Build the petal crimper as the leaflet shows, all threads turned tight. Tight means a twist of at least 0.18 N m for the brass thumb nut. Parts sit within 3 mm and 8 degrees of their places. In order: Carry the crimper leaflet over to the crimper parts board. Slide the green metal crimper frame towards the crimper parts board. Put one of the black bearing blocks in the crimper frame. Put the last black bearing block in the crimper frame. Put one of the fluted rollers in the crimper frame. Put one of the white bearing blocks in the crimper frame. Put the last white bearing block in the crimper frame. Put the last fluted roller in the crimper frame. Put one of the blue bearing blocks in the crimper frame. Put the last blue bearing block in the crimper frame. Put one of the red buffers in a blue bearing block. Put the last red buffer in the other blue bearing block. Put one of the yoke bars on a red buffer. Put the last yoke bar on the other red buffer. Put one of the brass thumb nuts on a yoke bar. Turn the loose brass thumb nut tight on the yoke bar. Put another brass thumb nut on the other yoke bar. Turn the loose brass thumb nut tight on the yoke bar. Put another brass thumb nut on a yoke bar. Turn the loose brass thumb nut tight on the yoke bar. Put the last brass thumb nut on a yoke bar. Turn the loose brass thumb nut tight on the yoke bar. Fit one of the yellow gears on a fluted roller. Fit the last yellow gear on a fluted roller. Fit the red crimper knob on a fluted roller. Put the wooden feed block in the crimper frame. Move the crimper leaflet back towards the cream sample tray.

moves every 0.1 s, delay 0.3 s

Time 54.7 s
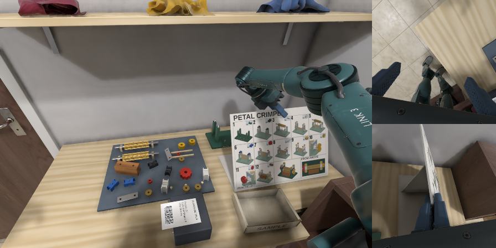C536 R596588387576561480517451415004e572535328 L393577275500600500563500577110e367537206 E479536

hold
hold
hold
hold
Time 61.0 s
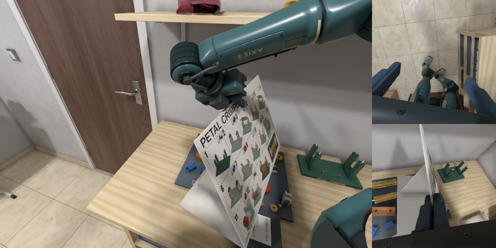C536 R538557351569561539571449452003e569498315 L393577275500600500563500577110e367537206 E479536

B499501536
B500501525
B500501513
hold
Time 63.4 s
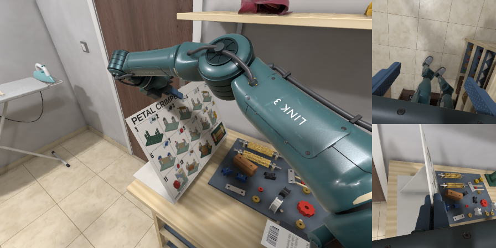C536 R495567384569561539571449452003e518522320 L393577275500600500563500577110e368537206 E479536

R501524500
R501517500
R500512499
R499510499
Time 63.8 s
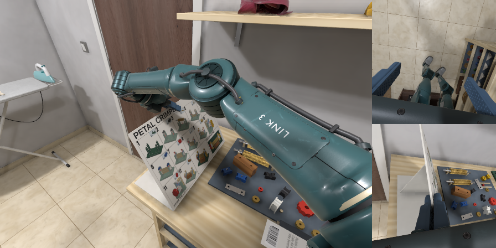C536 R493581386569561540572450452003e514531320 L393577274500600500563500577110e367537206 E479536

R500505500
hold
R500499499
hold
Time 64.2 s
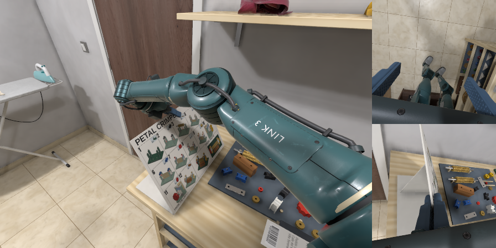C536 R493588386569561540572450452003e513535320 L393577274500600500563500578110e367537206 E479536

hold
hold
R500500500500500500540
R501500500500500500540
R501500499500500500540
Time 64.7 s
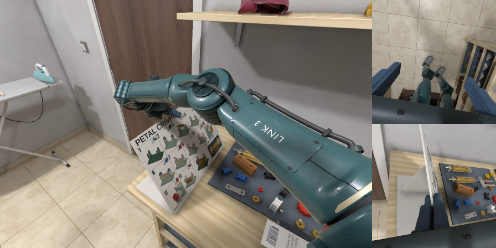C536 R493588386569561539572450452003e513535320 L393577274500600500563500578110e367537205 E479536

R500501500500500500533
R500501500
hold
hold
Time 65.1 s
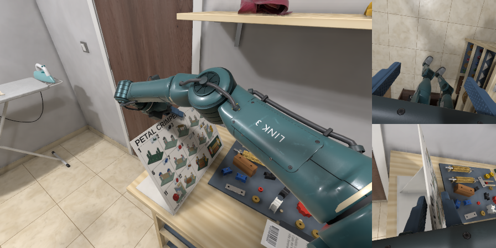C536 R493588386569561540572450452026e514535321 L393577275500600500563500577110e367537206 E479536

hold
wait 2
R500485500
R501470500500500500489
R510461497499498502500
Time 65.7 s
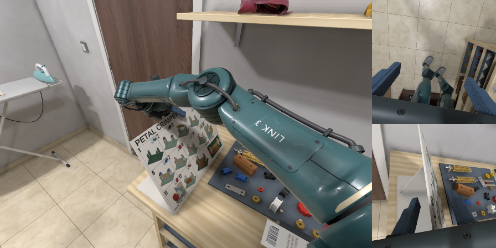C536 R493588386569561540572450452050e514535320 L393577275500600500563500577110e367537206 E479536

R522463494498496503500
R535477492497493504500e554456508
R544495489496491504500
R550506486495491504500
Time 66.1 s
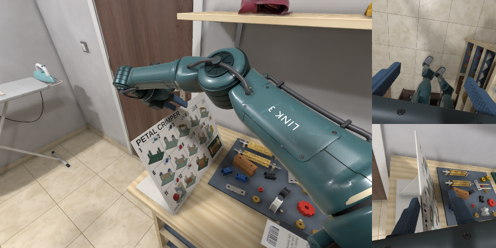C536 R496576385567562541574450454050e518527321 L393577275500600500563500577110e368537206 E479536

R554512484492490504500
R558515483491488504500e577499497
R559516483491488503500e578509492
R559517483491489503500e577518486
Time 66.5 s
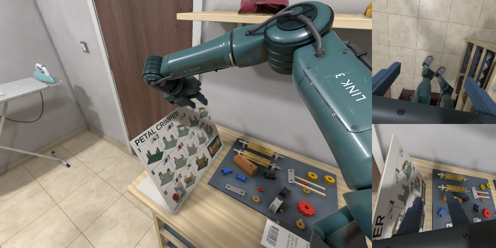C536 R516574380557569545582453467039e544512324 L393577275500600500563500577110e367537206 E479536

R559516483490489503500e575524479
R560516483491489503500e574531471
R560516482491489503500e569533463
R560517482491489503500e562537456
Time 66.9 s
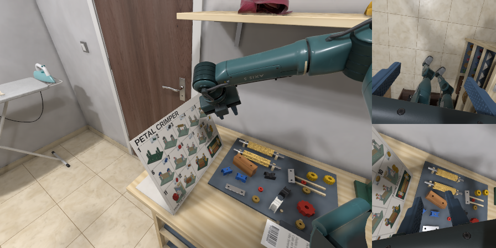C536 R541581372545578544588454489039e577514321 L393577274500600500563500577110e367537206 E479536

R560516482491489503500
R561516481491489503500
R560515482491489503500
R560516482491489503500
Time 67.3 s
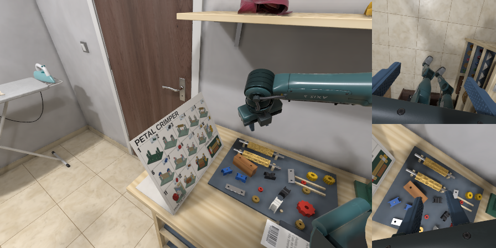C536 R566587365534585540591459511039e607528305 L393577274500600500563500577110e367536206 E479536

R560517481491489503500
R559516480491488503500
R559516480491488503500
R559515481491488503500e503519469
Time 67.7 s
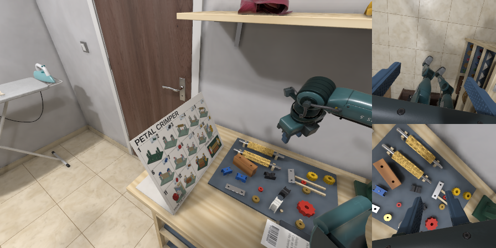C536 R592594357523592533589466530039e623544282 L393577275500600500563500577110e367537206 E479536

R559515481491488503500e501515476
R559515481491488503500e500510484
R559515481491488503500
R558515481492488503500
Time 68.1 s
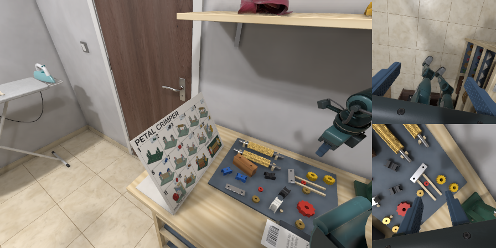C536 R617601349513596523584476549039e627555265 L393577275500600500563500577110e367537206 E479536

R558515481492488502500
R556514482492489502500e500495512
R554513483492489502500e499493519
R545511486493490502500e498491522
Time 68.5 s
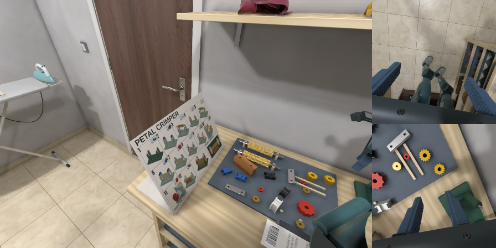C536 R640606342506599514576487564039e627557260 L393577275500600500563500577110e367537206 E479536

R533508490495493501500
R520504495498496500500
R509501498
hold
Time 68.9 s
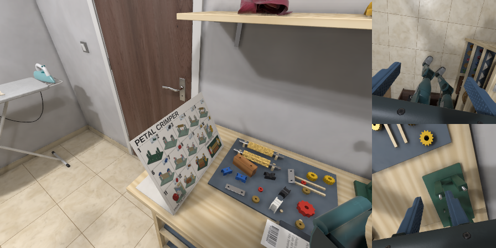C536 R662612334500600502565498576039e627554266 L393577275500600500563500577110e367537206 E479536

hold
R500500500499500500500
hold
hold
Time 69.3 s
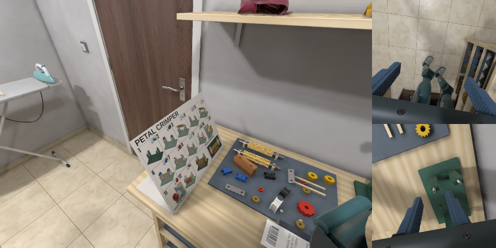C536 R668613333500600500563500578039e626552270 L393577275500600500563500578110e367537206 E479536

hold
R487496500
R473492501
R460487501
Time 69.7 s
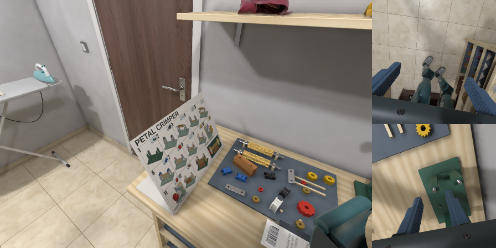C536 R668613333500600500562500578039e626552270 L393577275500600500563500577110e367537206 E479536

R451484501e501510479
R445483501e500510482
R443483501e500506489
R442483501e500502494
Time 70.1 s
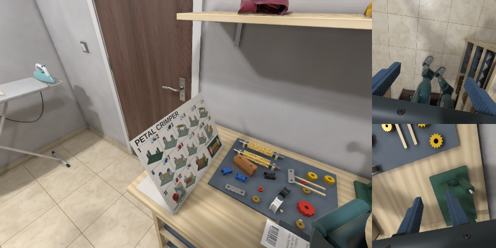C536 R655609333500600500562500578039e627554264 L393577275500600500563500577110e367537206 E479536

R441482502
R441482502e500499505
R441482501e500497509
R441483502e499496516
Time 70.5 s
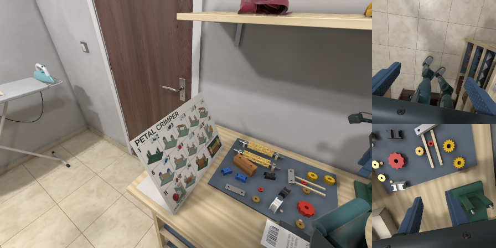C536 R630602333501600500563499578039e627557258 L393577275500600500563500577110e367537206 E479536

R441483502
R441482502
R441482502
R441482502
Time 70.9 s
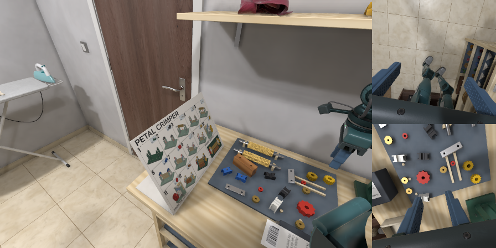C536 R605594334501600500563499578039e627555262 L393577275500600500563500577110e367537206 E479536

R441482501
R441482501
R442482502
R445483502
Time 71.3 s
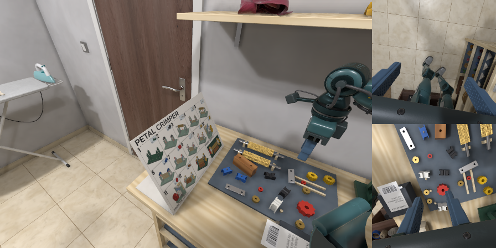C536 R583587334501600500563499578039e626548274 L393577275500600500563500578110e367537206 E479536

R451485501e478472534
R462489500
R474492501
R487497500
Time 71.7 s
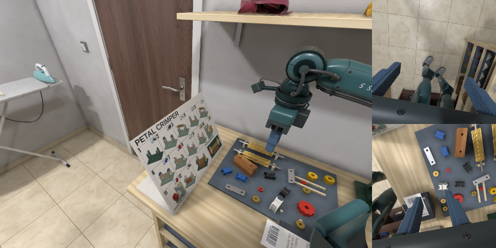C536 R556579334500600500563500578039e619537291 L393577275500600500563500577110e367537206 E479536

hold
hold
hold
B497498502
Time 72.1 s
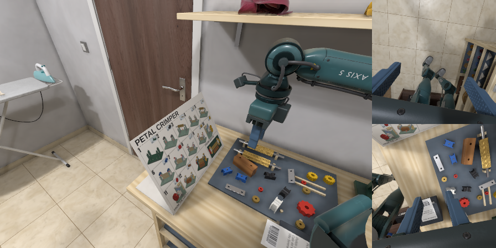C536 R547576334500600500563500578039e613530299 L393577275500600500563500577110e367537206 E479536

B488491508
R501499500 B477482516
B469475521
B466473523
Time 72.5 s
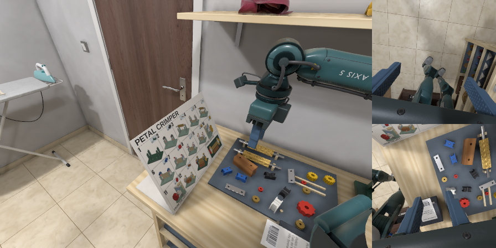C536 R547577334500600500563500578039e613530299 L393577274500600500563500577110e367537206 E479536

B469476521
B478483515
B490492507
hold
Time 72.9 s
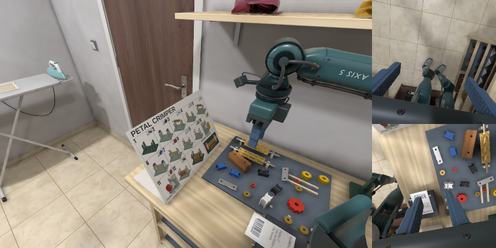C536 R547576334500600500563500578039e611530300 L393577275500600500563500577110e365537208 E479536

hold
hold
hold
hold
